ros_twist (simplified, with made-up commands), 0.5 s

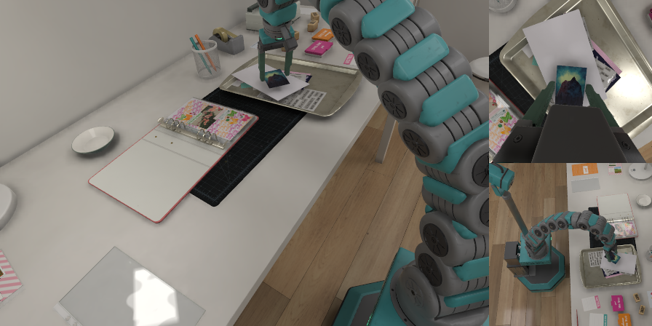R 608 -240 803, 19 -17 -97, -66 -75 0, 62. Camera 187 410 1210, 48 -53 -70, -80 -58 -11

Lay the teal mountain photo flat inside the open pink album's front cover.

twist: {linear: {x: 0.001, y: 0.000, z: 0.003}, angular: {x: 0.00, y: 0.00, z: 0.00}}
gripper: {position: 0.059}
